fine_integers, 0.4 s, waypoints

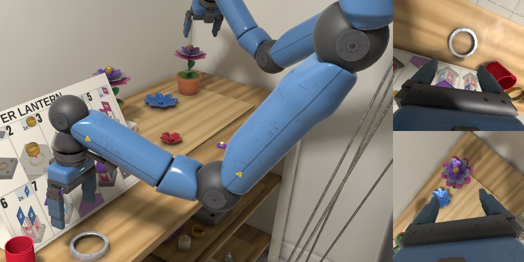R 648 -505 272, 30 -32 -90, -73 -68 0, 94. L 551 323 89, 0 0 -100, 0 100 0, 94. Base. Camera -2 991 720, 35 -82 -45, -90 -42 7
64838,-50515,27205,26586,-11511,6181,9400,55100,32329,8875,-1,31399,12,9400,0,0,0

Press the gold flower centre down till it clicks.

done
